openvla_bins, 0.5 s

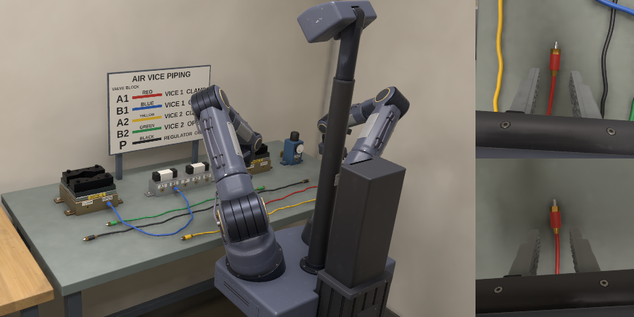R 393 47 2108, 21 80 56, 62 33 -71, 32. L -39 146 1780, -34 93 14, -62 -33 71, 32. Base. Camera 861, 7 -92 -38

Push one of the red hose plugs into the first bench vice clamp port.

134 153 145 128 128 128 74 118 157 133 128 128 128 75 128 128 128
